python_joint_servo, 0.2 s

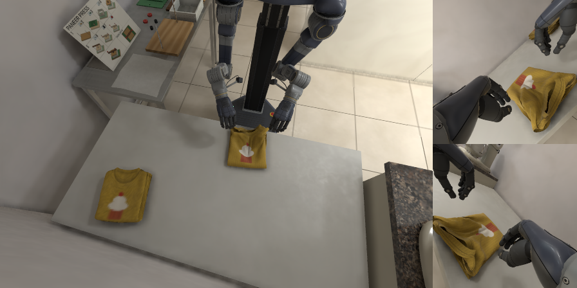R joints 2 16 -5 109 26 -76 -23, 514 -91 123, 25 18 -95, 81 51 31, 6, tips 15 36 124, 21 57 126, 4 58 125, -12 58 122, -28 60 109. L joints -77 20 76 120 0 -73 -22, 482 107 122, 29 -10 -95, -92 23 -31, 6, tips 15 -36 125, 21 -57 126, 4 -57 125, -12 -58 122, -27 -60 109. Torso joints 549. Base. Camera 1023 -11 943, -42 -13 -90, -25 97 -3
right.servo_j([0.039, 0.286, -0.093, 1.903, 0.460, -1.319, -0.402])
right.gripper.move(0.006)
right.move_thumb(0.015, 0.036, 0.124)
right.move_index(0.021, 0.057, 0.126)
right.move_middle(0.004, 0.058, 0.125)
right.move_ring(-0.012, 0.058, 0.122)
right.move_little(-0.028, 0.060, 0.109)
left.servo_j([-1.336, 0.348, 1.327, 2.099, -0.005, -1.266, -0.385])
left.gripper.move(0.006)
left.move_thumb(0.015, -0.036, 0.125)
left.move_index(0.021, -0.057, 0.126)
left.move_middle(0.004, -0.057, 0.125)
left.move_ring(-0.012, -0.058, 0.122)
left.move_little(-0.027, -0.060, 0.109)
torso.move(0.549)
base.move(0.000, 0.000, 0.000)

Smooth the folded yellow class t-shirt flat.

right.servo_j([0.024, 0.300, -0.108, 1.846, 0.472, -1.276, -0.443])
right.gripper.move(0.007)
right.move_index(0.021, 0.058, 0.125)
right.move_middle(0.004, 0.057, 0.126)
left.servo_j([-1.294, 0.372, 1.280, 2.033, -0.003, -1.235, -0.435])
left.move_middle(0.004, -0.058, 0.125)
